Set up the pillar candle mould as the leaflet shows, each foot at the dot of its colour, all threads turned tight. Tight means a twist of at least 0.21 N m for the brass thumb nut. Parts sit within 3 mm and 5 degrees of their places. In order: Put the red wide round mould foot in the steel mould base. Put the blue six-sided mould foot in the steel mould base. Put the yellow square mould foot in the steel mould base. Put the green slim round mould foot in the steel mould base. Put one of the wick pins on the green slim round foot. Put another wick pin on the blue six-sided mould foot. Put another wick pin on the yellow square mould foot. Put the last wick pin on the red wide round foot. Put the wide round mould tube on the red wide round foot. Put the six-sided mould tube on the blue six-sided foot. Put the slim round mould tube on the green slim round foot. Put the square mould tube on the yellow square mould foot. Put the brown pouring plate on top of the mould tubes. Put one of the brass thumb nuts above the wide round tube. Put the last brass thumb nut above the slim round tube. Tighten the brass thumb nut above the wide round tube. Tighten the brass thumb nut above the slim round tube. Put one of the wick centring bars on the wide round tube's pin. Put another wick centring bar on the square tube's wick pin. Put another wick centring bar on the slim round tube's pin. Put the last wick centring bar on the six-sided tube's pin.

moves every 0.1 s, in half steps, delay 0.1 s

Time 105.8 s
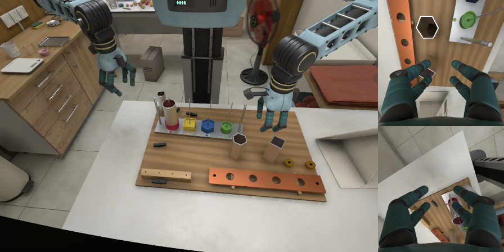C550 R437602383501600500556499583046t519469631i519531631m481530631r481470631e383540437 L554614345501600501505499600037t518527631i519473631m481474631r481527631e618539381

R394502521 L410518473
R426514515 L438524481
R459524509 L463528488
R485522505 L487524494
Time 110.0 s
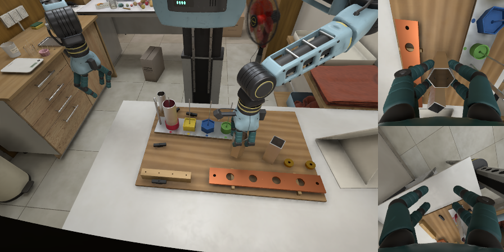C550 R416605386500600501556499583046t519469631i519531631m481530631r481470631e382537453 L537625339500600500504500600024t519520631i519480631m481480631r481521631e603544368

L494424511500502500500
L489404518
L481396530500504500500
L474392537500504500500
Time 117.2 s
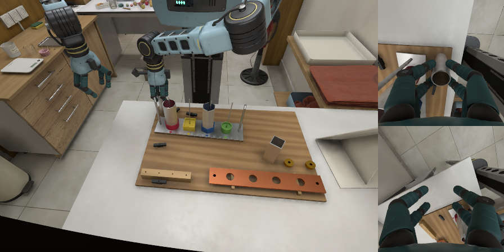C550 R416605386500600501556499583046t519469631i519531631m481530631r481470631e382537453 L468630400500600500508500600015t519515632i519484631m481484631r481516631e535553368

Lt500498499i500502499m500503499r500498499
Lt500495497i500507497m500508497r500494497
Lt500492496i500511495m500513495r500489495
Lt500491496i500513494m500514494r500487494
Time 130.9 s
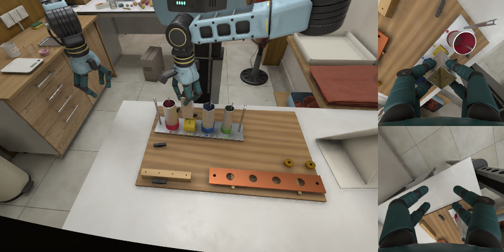C550 R416605386500600501556500583046t519469631i519531631m481530631r481470631e382537453 L496612373501600501444500583016t519516631i519484631m481485631r481516631e568538358

L504540501t499493498i501512495m501513495r501487495
L504518501
Li501512495m501513495r501487495
Li501512496m501513495r501487495
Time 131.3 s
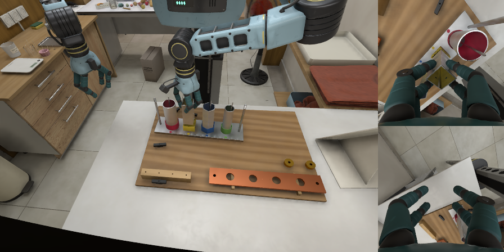C550 R416605386500600501556499583046t519469631i519531631m481530631r481470631e382537453 L496619373501600501444500583016t519516631i519484631m481485631r481516631e568543358

Li501512496m501513495r501487495
Li501512496m501513495r501487495
Li501512495m501513495r501487495
Li501512495m501513495r501487495
L504500501i501512495m501513495r501487495
Li501512496m501513495r501487495
Li501511496m501513495r501487495
L502498502i501511496m501513495r501487495
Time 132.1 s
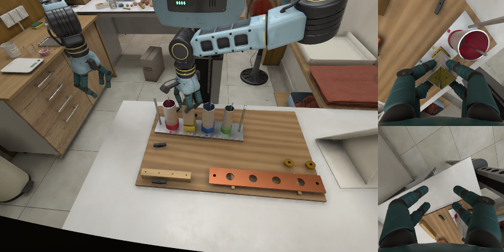C550 R416605386500600501556499583046t519469631i519531631m481530631r481470631e382537453 L496619373501600500444500583016t519516631i519484631m481485631r481516631e568543358

Li501512495m501513495r501487495
Li502512495m502513495r502487495
L502502502500498500500i502512495m502513495r502487495
L504508501i502511496m502513495r502487495
L505514503500498502500i502511496m502513495r502487495
L505518503i502511496m502513495r502487495
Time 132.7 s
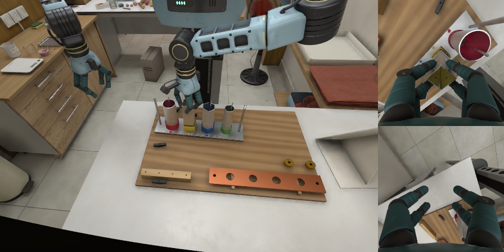C550 R416605386500600501556499583046t519469631i519531631m481530631r481470631e382537453 L496620373501600501444500583016t519516631i519484631m481485631r481516631e568543358

L502516502i502512496m502513495r502487495
Li502512496m502513495r502487495
Li502512496m502513495r502487495
Li502512496m502513495r502487495
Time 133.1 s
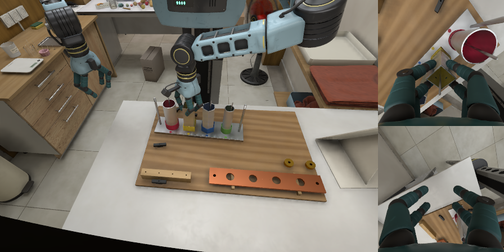C550 R416605386500600501556499583046t519469631i519531631m481530631r481470631e382537453 L496622373500600501443499582016t519516631i519484631m481485631r481516631e568545358

Li502512495m502513495r502487495
Li502512495m502513495r502487495
Lt500496499i501506498m501506498r501493498
L502498502t500499500i500500501m500499500r500499500
Lt500502500i500498500m500498500r500502500
L502498502t500504500i500496500m500496500r500504500
Lt500507500i500493500m500493500r500507500
Lt499507500i500493500m500492500r500507500
Lt499504500i500496500m500495500r500504500
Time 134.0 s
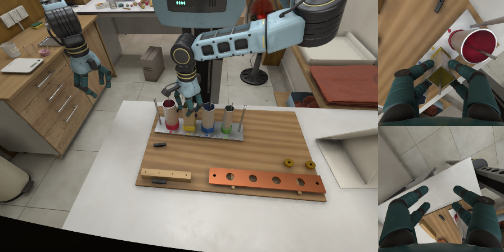C550 R416605386500600501556499583046t519469631i519531631m481530631r481470631e382537453 L496622373500600501443499582027t519522631i519478631m481479631r481522631e568544358

Lm500498500
L502486502
L502462502t500499500m500501500
L504432497t500511500i500488500m500489500r500512500
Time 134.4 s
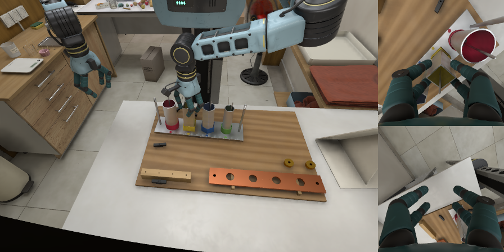C550 R416605386500600501556499583046t519469631i519531631m481530631r481470631e382537453 L496621373500600501443499582033t518525631i519476631m481475631r481524631e568544358

L509410492500504500500t500516500i500483500m500484500r500516500
L524406477500508500500
L545420457500516498500
L566454435502522498500
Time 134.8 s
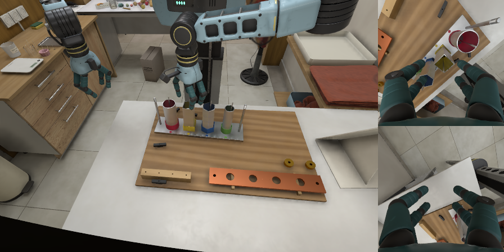C550 R416605386500600501556499583046t519469631i519531631m481530631r481470631e382537453 L498606370499600500446499584062t518539631i519461632m481462632r481538631e572538358

L580496423502528498500
L586530415500530500500
L588550415500530500500r500501500e571510520
L588556415498530500500
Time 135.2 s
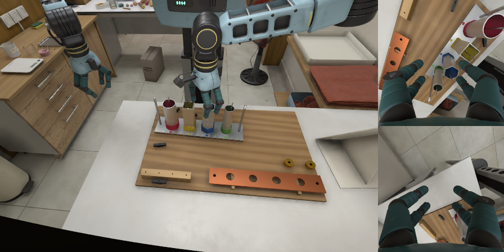C550 R416605386500600501556499583046t519469631i519531631m481530631r481470631e382537453 L511606357500600501460499592065t518540631i519459631m481460631r481540631e585536360

L589558417498530498500
L589560417498530498500
L587560417500530500500
L587562417500530500500
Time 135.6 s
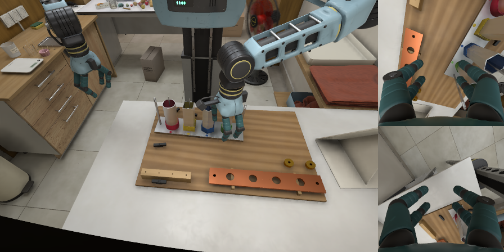C550 R416605386500600501556499583046t519469631i519531631m481530631r481470631e382537453 L526616342500600501477499597065t518540631i519459631m481460631r481540631e595538364

L587560417498530500500
L587560417498530500500
L587560417498530500500
L585558420498528500500
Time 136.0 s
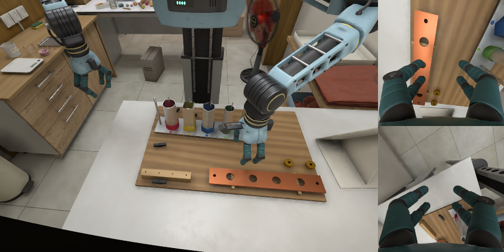C550 R416605386500600501556500583046t519469631i519531631m481530631r481470631e382537453 L541627327500600501495499600065t518540631i519459631m481460631r481541631e599542366

L580554425496526499500
L563552442496520499500
L538548465498514500500
L517538483
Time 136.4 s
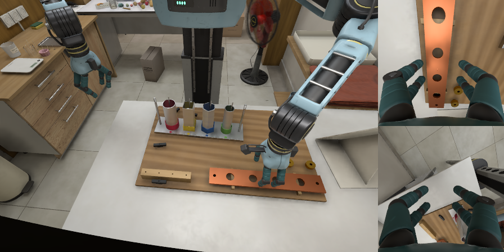C550 R416605386500600501556500583046t519469631i519531631m481530631r481470631e382537453 L554637315500600501510499600065t518540631i519459631m481460631r481541631e599547367

L505522495
hold
hold
hold
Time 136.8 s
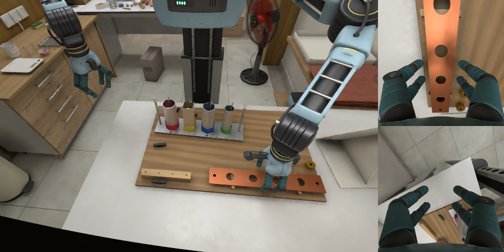C550 R416605386500600501556500583046t519469631i519531631m481530631r481470631e382537453 L555641313500600501512499599065t518540631i519459631m481460631r481541631e597550366

hold
hold
L498498502
hold
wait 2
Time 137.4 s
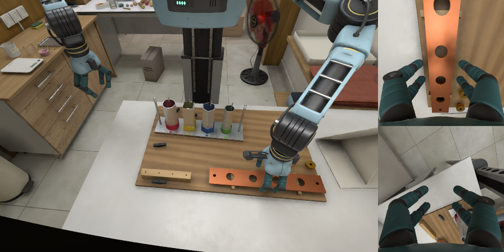C550 R416605386500600501556499583046t519469631i519531631m481530631r481470631e382537453 L555641313500600500512500599065t518540631i519459631m481460631r481541631e597550366

L500512502
L498522502498500500500
L498528502t500495499i500507499m500507499r500493499
L500524502t500498500i500503500m500502500r500497500
L502516502t500493499i500510499m500510499r500490499
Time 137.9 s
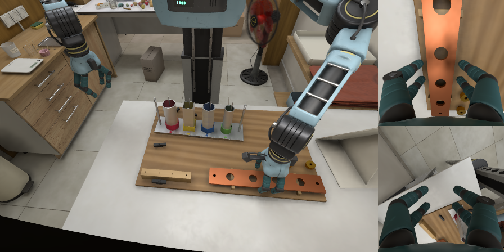C550 R416605386500600501556499583046t519469631i519531631m481530631r481470631e382537453 L554644313500600500512500599063t518540631i519460631m481460631r481540631e596551366

L502508502t501500500i500499500m500499500r500501500
Lt500501500
Lt500497500i500504500m500504500r500496500
Lt500490499i500516498m500515498r500484498
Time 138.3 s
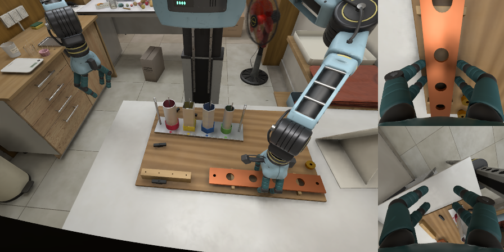C550 R416605386500600501556500583046t519469631i519531631m481530631r481470631e382537453 L554646313500600500512500599057t519537631i519464631m481464631r481536631e595552366

Lt500483498i500525495m500525495r500475495
Lt500497500i500504500m500504500r500496500
Lt500492499i500513498m500514498r500486498
Lt500485497i500523494m500523494r500477494
L500498502t500483496i500526493m500527493r500474493
L500490502m500526493
L500480502
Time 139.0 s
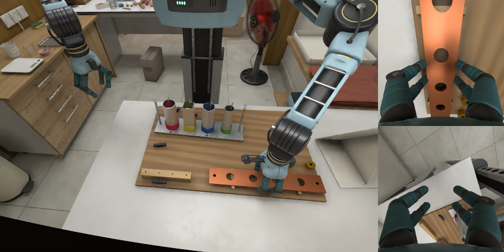C550 R416605386500600501556499583046t519469631i519531631m481530631r481470631e382537453 L554646313500600500512500599050t518533631i519467631m481467631r481533631e595552366

L500472502t500484497
L502472502
L503480504
L500488502
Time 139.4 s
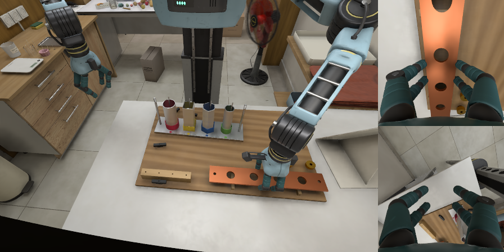C550 R416605386500600501556499583046t519469631i519531631m481530631r481470631e382537453 L555642313500600500512500599050t518533630i519467631m481467631r481533631e597551366

hold
hold
hold
L499474504
L496450509
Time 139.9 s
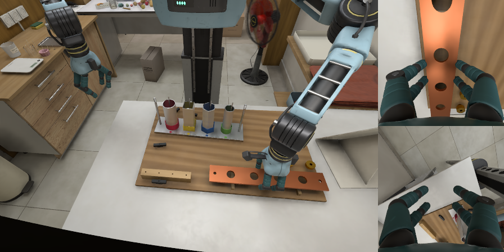C550 R416605386500600501556499583046t519469631i519531631m481530631r481470631e382537453 L554641313500600500512500599050t518533630i519467631m481467631r481533631e597550366

L484424523e518458501
L471414540
L450418562500502498500
L436430576
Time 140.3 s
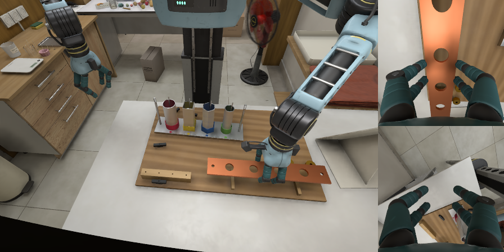C550 R416605386500600501556499583046t519469631i519531631m481530631r481470631e382537453 L552631316500600499512501599050t518533630i519467631m481467631r481533631e601544367

L426442588502502500500
L423446593502502500500
L422450595
L422450595502504500500
